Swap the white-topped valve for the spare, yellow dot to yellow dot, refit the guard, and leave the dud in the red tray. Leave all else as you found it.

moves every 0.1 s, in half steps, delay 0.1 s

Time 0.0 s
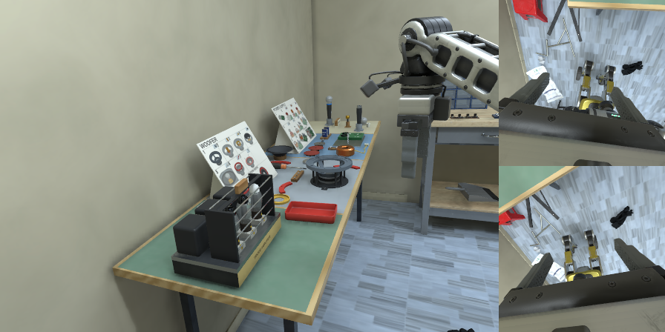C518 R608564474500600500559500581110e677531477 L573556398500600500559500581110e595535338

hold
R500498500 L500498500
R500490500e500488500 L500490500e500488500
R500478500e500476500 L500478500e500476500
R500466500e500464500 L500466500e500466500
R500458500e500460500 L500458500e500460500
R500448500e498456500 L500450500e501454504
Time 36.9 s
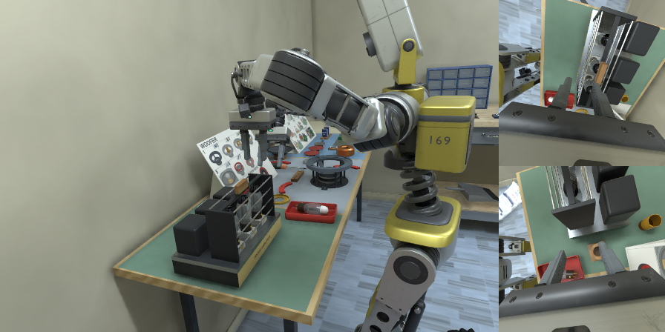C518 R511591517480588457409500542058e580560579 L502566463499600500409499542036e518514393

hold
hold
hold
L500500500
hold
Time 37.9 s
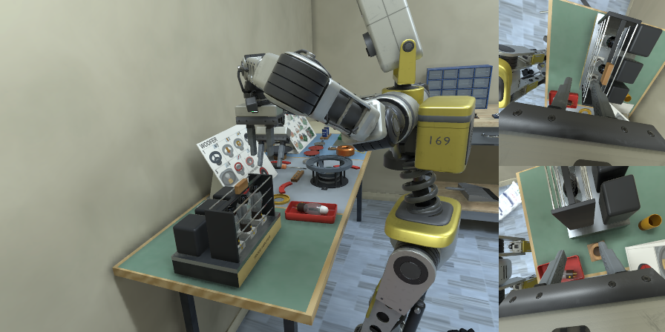C518 R511591517480588457409500542058e580560579 L505564462499600499409500542036e519514392

hold
hold
hold
hold
hold
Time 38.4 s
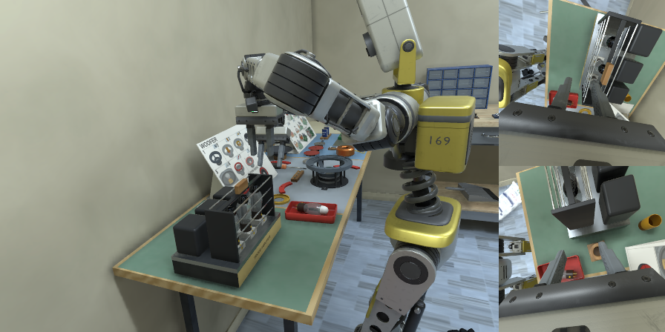C518 R511591517480588457409500542058e580560579 L505564462499600499409500542036e519514392

done
